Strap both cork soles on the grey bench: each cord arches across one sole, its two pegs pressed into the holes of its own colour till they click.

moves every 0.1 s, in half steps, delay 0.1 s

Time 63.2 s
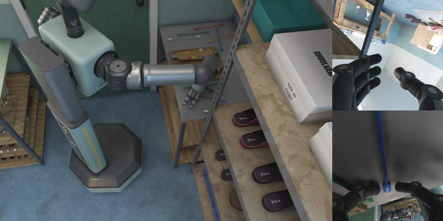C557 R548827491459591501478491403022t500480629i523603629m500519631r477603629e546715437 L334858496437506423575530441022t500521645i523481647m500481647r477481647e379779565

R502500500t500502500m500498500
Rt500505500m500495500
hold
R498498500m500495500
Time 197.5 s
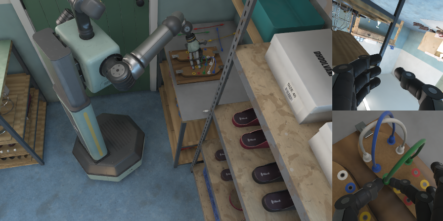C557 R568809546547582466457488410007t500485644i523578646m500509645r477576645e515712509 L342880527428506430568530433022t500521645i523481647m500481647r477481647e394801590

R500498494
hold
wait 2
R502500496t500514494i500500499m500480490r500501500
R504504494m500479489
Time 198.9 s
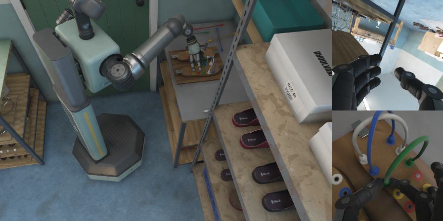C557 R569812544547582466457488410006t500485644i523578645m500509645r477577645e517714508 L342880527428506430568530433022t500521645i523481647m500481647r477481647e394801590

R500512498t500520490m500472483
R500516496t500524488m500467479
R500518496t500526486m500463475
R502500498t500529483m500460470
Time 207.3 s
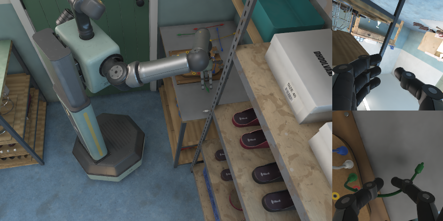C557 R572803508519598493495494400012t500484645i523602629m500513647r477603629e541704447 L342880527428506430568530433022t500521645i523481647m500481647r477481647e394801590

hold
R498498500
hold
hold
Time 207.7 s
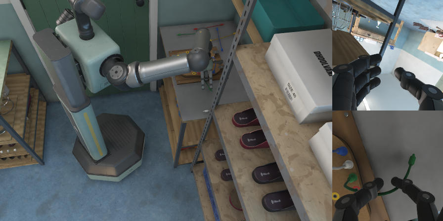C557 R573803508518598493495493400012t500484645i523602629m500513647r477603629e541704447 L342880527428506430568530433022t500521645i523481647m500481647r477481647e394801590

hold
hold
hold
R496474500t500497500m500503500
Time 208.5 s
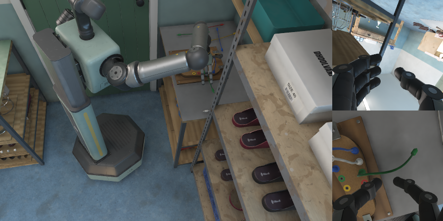C557 R571790513526597498496499400019t500481645i523602629m500518647r477603629e539698445 L342880527428506430568530433022t500521645i523481647m500481647r477481647e394801590

R473472559513498481500
R480492547509498486500
R487498531506498490500
R491498514
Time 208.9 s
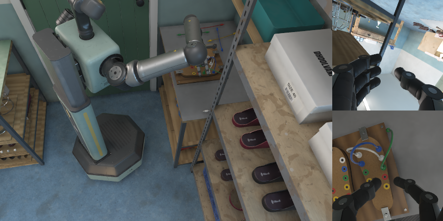C557 R567787524536593505497507400020t500480645i523602629m500518647r477603629e538696450 L342880527428506430568530433022t500521645i523481647m500481647r477481647e394801590

R496498502502500498500
hold
hold
hold
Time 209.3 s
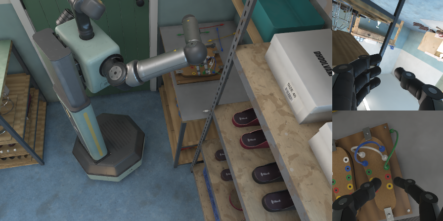C557 R566786524537593506497508400020t500480645i523602629m500518647r477603629e538696450 L342880527428506430568530433022t500521645i523481647m500481647r477481647e394801590

hold
hold
hold
hold
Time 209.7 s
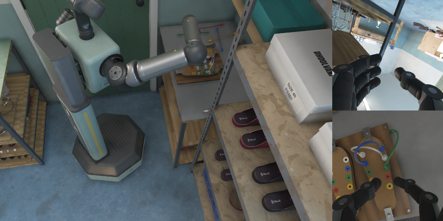C557 R566786524537593506497508400020t500480645i523602629m500518647r477603629e538697450 L342880527428506430568530433022t500521645i523481647m500481647r477481647e394801590

B500500506
B500500520
B500500537
B500500551
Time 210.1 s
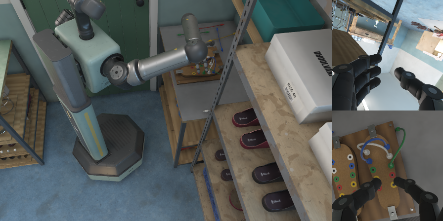C557 R564787533537593508503508400020t500480645i523602629m500518647r477603629e539697457 L340880523433506426572530437022t500521645i523481647m500481647r477481647e388801589

B500500559
B500500558
B500500552
B500500538
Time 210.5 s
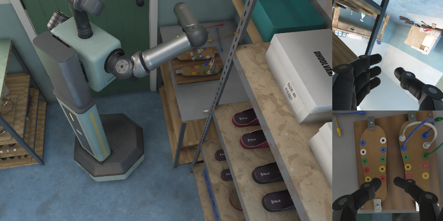C557 R554786556535593514518507402020t500480645i523602629m500518647r477603629e541697475 L334880512445506417580530449022t500521645i523481647m500481647r477481647e374801585

R500498498 B500500519
hold
hold
hold
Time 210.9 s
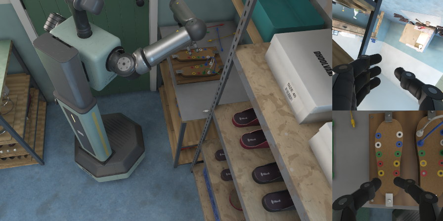C557 R550786564534593515523507403020t500480645i523602629m500518647r477603629e541696485 L332880508449506414583530453022t500521645i523481647m500481647r477481647e366801583

hold
hold
R506498494504516500500t500498500m500503500
R516500489508532502500t500495500m500505500
R527500483512550503500
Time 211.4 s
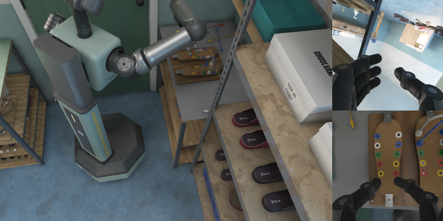C557 R551786563535592514515509402022t500480645i523602629m500519647r477603629e541697485 L332880508449506414583530453022t500521645i523481647m500481647r477481647e366801583

R533500479516564503500e494490504
R537498478518572503500e492486504
R541496476520574501500e490484506
R541498474520574499500e494490504
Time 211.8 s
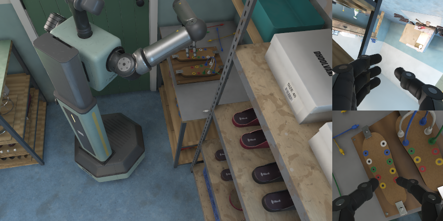C557 R558787559538592508468521408029t500476645i523602629m500523647r477603629e540695485 L332880508449506414583530453022t500521645i523481647m500481647r477481647e366801583

R543496474522574499500e500502504
R543498474522574499500e506510500
R545500472522574497500e500500504
R545500474524572497500e498498502
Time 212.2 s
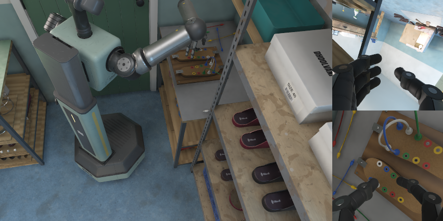C557 R568787553542591500425534444030t500475645i523602629m500523647r477603629e540695485 L332880508449506414583530453022t500521645i523481647m500481647r477481647e366801582

R543498474524572497500
R545500470526572497500
R547502470526572497500
R547504468528570497500
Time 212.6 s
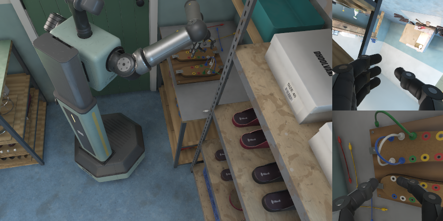C557 R577787548542591495409541491030t500475645i523602629m500523647r477603629e542697483 L332880508449506414583530453022t500521645i523481647m500481647r477481647e366801583

R547506468530570499500
R547508466532570501500e515520475
R547510466532568505500
R548514464534568509500
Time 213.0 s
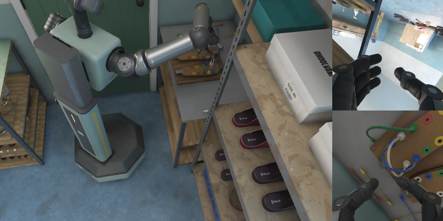C557 R589789540538592493423535553030t500475645i523602629m500523647r477603629e546703476 L332880508449506414583530453022t500521645i523481647m500481647r477481647e366801583

R546520462534566511500
R546524460535566516500
R544526460535562522500
R542530458535560528500
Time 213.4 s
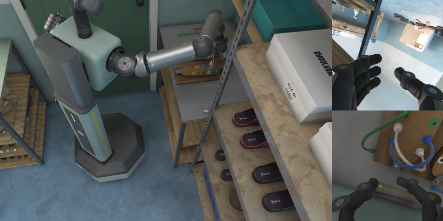C557 R599794533526597501457510590030t500475645i523602629m500523647r477603629e550711465 L332880508449506414583530453022t500521645i523481647m500481647r477481647e366801583

R542534458535558532500
R540538456535556536500
R538542454534554542500
R536544452534546546500
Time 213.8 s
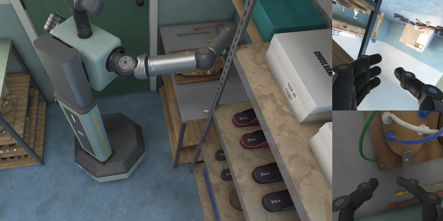C557 R608802524506598519501481598030t500475645i523602629m500523647r477603629e552720458 L332880508449506414583530453022t500521645i523481647m500481647r477481647e366801583

R532544451534538547500e505546534
R526536455530524539500
R520524463529512529500e500554556
R511514470525502519500
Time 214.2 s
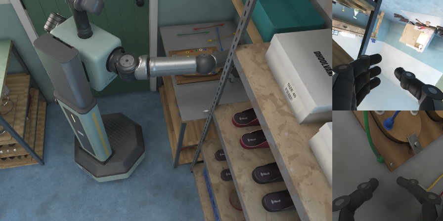C557 R615811514483589542533465588030t500475645i523602629m500523647r477603629e552731467 L332880508449506414583530453022t500521645i523481647m500481647r477481647e366801583

R503506476518494511500
R497500488510494504500
R494498496504496500500
hold
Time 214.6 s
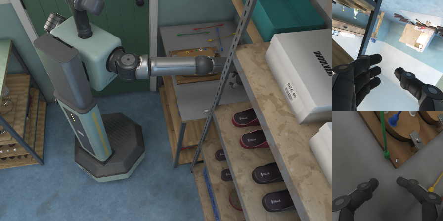C557 R616813510474582551534458584030t500475645i523602629m500523647r477603629e552736468 L332880508449506414583530453022t500521645i523481647m500481647r477481647e366801583

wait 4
R496496500
hold
R496496500
hold
hold
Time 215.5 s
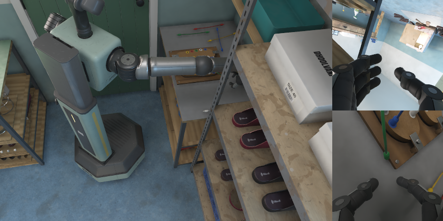C557 R616813510475582551534458584030t500475645i523602629m500523647r477603629e552735468 L332880508449506414583530453022t500521645i523481647m500481647r477481647e366801583

R494482506496494490500
R489470512491484478500
R485470515485478471500
R485480517483476471500
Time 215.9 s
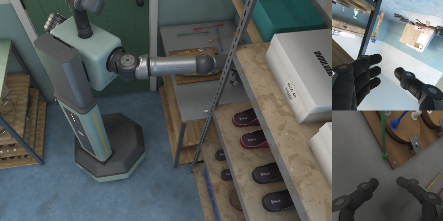C557 R615809512481588544520459589030t500475645i523602629m500523647r477603629e552728464 L332880508449506414583530453022t500521645i523481647m500481647r477481647e366801583

R489492514485478475500
R494502508489484484500
R496502504494492492500
hold
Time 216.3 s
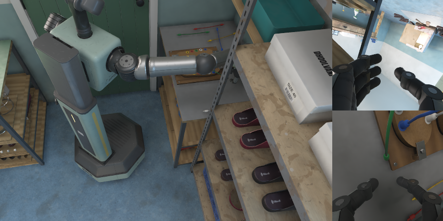C557 R614809514488593535503465594030t500475645i523602629m500523647r477603629e552725461 L332880508449506414583530453022t500521645i523481647m500481647r477481647e366801583

hold
hold
R478508503
R460516506500500498500
R456518506
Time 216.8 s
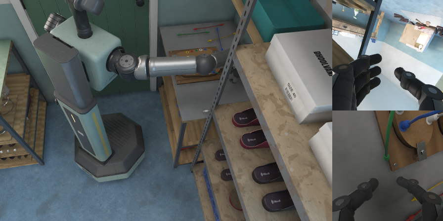C557 R612810515488593535503465594030t500475645i523602629m500523647r477603629e552725459 L332880508449506414583530453022t500521645i523481647m500481647r477481647e366801583

R464512506502500498500
R478506505
R490500502
hold
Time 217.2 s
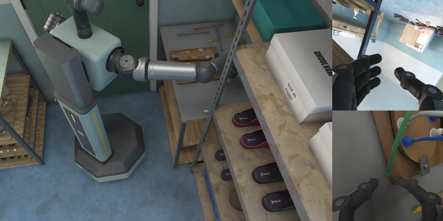C557 R605813516490593536503465593030t500475645i523602629m500523647r477603629e552726449 L332880508449506414583530453022t500521645i523481647m500481647r477481647e366801583

hold
R496510504500498500500
R494522508498498500500t500502500m500498500
R494526510t500503499i500500501m500495499r500499501
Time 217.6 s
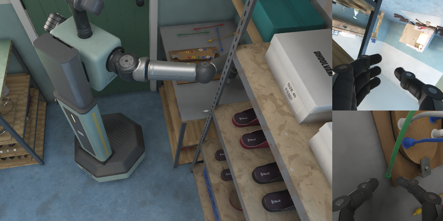C557 R605816517489593535502465594030t500475645i523602629m500523647r477603629e552727450 L332880508449506414583530453022t500521645i523481647m500481647r477481647e366801583

R496522510t500509498i500498502m500487496r500496504
R496516506t500502500i500500501m500498500r500501500
R496508504t500505499i500499501m500493498r500499500
Rt500499501i500501499m500504502r500502498
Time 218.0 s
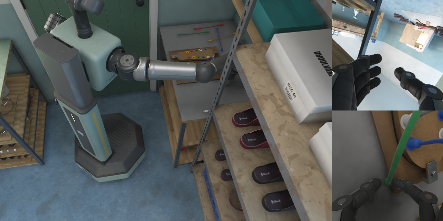C557 R604820519489593535502465594018t500480644i523602630m500515645r477602630e552729451 L332880508449506414583530453022t500521645i523481647m500481647r477481647e366801583

hold
Rt500499501m500502502r500503497
Rt500504501m500497501
Rm500495500
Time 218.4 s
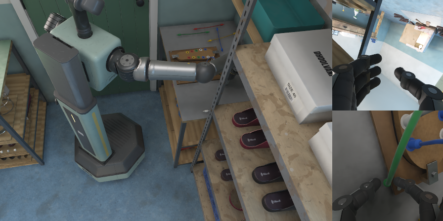C557 R604820519489593535502465594019t500480645i523602629m500517647r477600632e552729452 L332880508449506414583530453022t500521645i523481647m500481647r477481647e366801583

Rt500505500m500494500
Rt500506500m500494500
Rt500506500m500495500
Rt500505498i500500501m500492497
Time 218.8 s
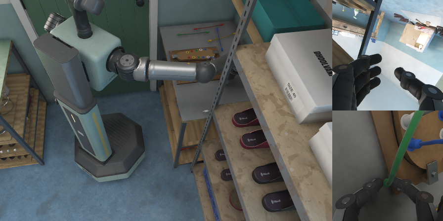C557 R604820519489593535502465594010t500485646i523603629m500512648r477599632e552729452 L332880508449506414583530453022t500521645i523481647m500481647r477481647e366801583

Rt500515493i500496504m500477488r500501499
Rt500523487i500494505m500464476r500498502
Rt500526485i500493506m500461473r500495504
Rt500526485i500493506m500461473r500494504
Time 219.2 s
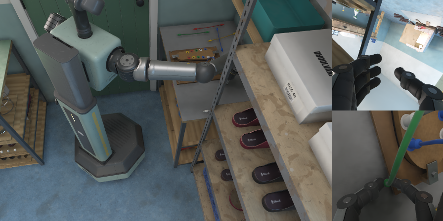C557 R604820519489593535502465594006t500487644i523598634m500511646r477596635e552729452 L332880508449506414583530453022t500521645i523481647m500481647r477481647e366801583

Ri500494505r500494504
Ri500494505r500494504
Ri500495504r500493504
hold
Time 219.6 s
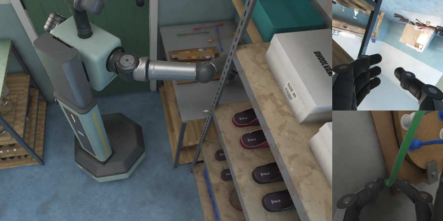C557 R604820519489593535502465594006t500487644i523591639m500511646r477589640e552729452 L332880508449506414583530453022t500521645i523481647m500481647r477481647e366801583

Ri500498501r500494503
R498492498r500494503
R498488498i500499501r500494503
R498486498i500497502r500494503
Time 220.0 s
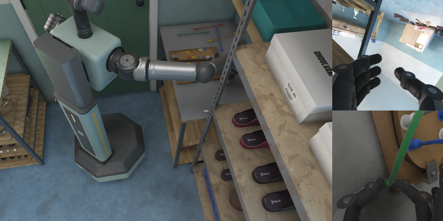C557 R604819518489593535502465594006t500487644i523588640m500511646r477583643e552729451 L332880508449506414583530453022t500521645i523481647m500481647r477481647e366801583

R498486496
R498486496i500499501
R498486496
R498486498
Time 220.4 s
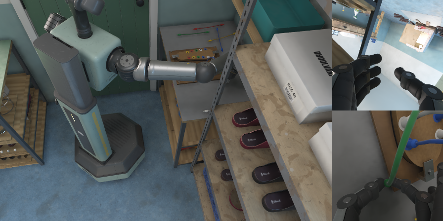C557 R604817518489593535502465594006t500487644i523587642m500511646r477578645e552728451 L332880508449506414583530453022t500521645i523481647m500481647r477481647e366801583

R498486498t500525486i500501499
R498486496
R498488496
Ri500498501
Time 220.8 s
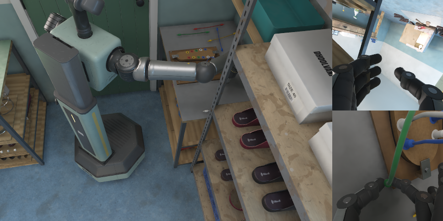C557 R605814517489593535502465594006t500487644i523587641m500511646r477578645e552727450 L332880508449506414583530453022t500521645i523481647m500481647r477481647e366801583

hold
Ri500496502
hold
R494486500500498498500
R490464502498494494500i500497501
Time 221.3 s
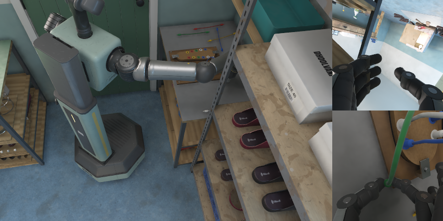C557 R604813517489593535502465594006t500487644i523583643m500511646r477578645e552727450 L332880508449506414583530453022t500521645i523481647m500481647r477481647e366801583

R482436505497488486500e495470478
R472412511491482478500i500497502e493458482
R463404518481472471500i500496502e492452496
R459416528471464465500e495450526
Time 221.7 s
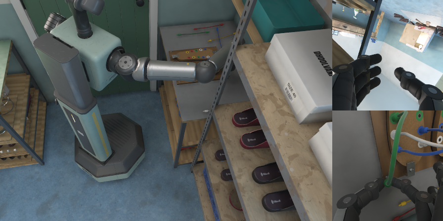C557 R601799519498596529487471595006t500487644i523581644m500511646r477578645e551721445 L332880508449506414583530453022t500521645i523481647m500481647r477481647e366801582

R460432536467456465500i500499500e496446548
R462452538465448466500i500499500e493444564
R462466538465442470500e489442570
R465476533469438477500e487452562
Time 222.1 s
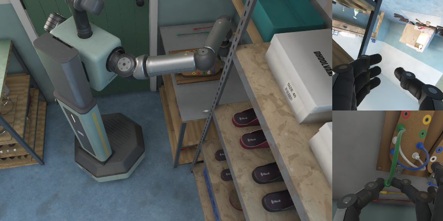C557 R592786527519598506446505584006t500487644i523578645m500511646r477578645e549707456 L332880508449506414583530453022t500521645i523481647m500481647r477481647e366801583

R467480529473434483500e488464548
R471486525477432487500e490476536
R471492523478430489500e493482524
R473496521482430491500e495488514
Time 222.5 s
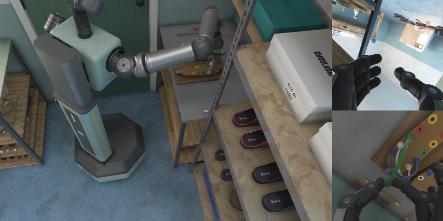C557 R586783533528596500414525544006t500487644i523577645m500511646r477578645e547701463 L332880508449506414583530453022t500521645i523481647m500481647r477481647e366801583

R473498519482430491500e496488506
R471504517484430489500e496492502
R471508515483430487500e498494500
R471514513481430487500e502504500
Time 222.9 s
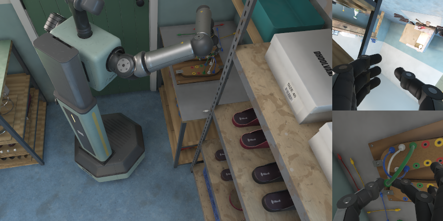C557 R581784537535594504407535490006t500487644i523577645m500511646r477578645e546699464 L332880508449506414583530453022t500521645i523481647m500481647r477481647e366801583

R472522511479432487500
R474530511473434485500
R476536511467438487500
R476542511458444488500
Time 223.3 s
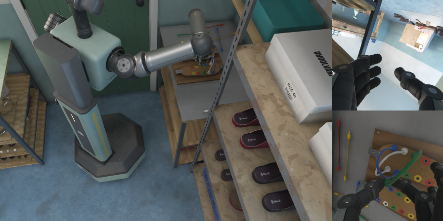C557 R575791540541591504428535441006t500487644i523577645m500511646r477578645e546699468 L332880508449506414583530453022t500521645i523481647m500481647r477481647e366801582

R478548511450448492500
R479552513446456496500e469500621
R479550515446468500500e454506634
R479544517452480500500e450522630
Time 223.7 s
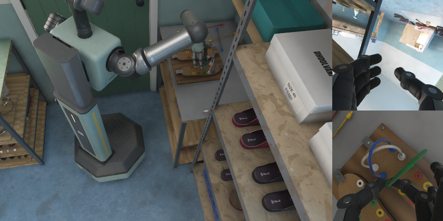C557 R572801542546588487452512413006t500487644i523577645m500511646r477578645e542699485 L332880508449506414583530453022t500521645i523481647m500481647r477481647e366801583

R483536517462490500500e455534608
R487526513474498501500
R490514508484502499500
R494506502
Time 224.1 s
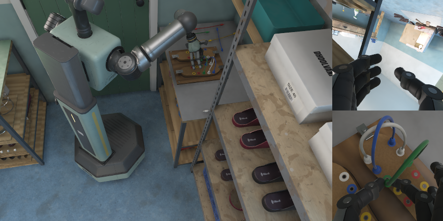C557 R568808545547582466458487410006t500487644i523577645m500511646r477578645e532706510 L332880508449506414583530453022t500521645i523481647m500481647r477481647e366801583

hold
hold
hold
hold
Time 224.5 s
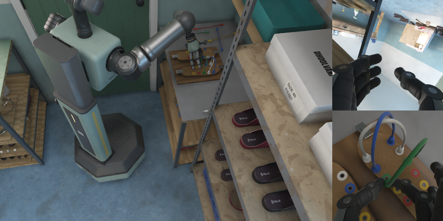C557 R568808545547582466457487411006t500487644i523577645m500511646r477578645e531706511 L332880508449506414583530453022t500521645i523481647m500481647r477481647e366801583

R502498498
hold
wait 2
R500500498t500530481m500454463
R502504496t500532480m500453461
